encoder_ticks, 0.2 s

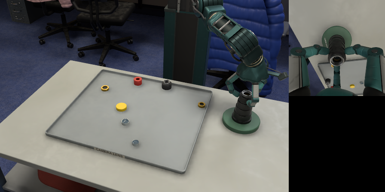R joints -34 45 48 39 -104 78, 465 338 107, 0 0 -100, 78 -63 1, 45, tips 0 -30 137, 27 15 138, -27 15 137. Torso joints 822. Base. Camera 1368 308 755, -75 -28 -60, -34 94 -1
1663,2558,2598,2490,870,2941,45,0,-30,137,27,15,138,-27,15,137,822,0,0,2048

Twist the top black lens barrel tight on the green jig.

1664,2554,2607,2497,871,2954,43,0,-29,137,25,14,136,-29,16,137,822,0,0,2048
